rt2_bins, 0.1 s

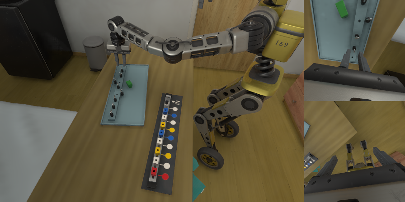R 341 -16 300, 0 0 -100, 0 -100 0, 110. L 567 427 72, 1 1 -100, 86 52 1, 24. Base. Camera -30 984 641, 39 -56 -73, -81 -59 1

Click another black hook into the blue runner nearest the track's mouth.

0 128 128 128 128 128 128 0 128 128 120 128 128 128 199 128 128 128
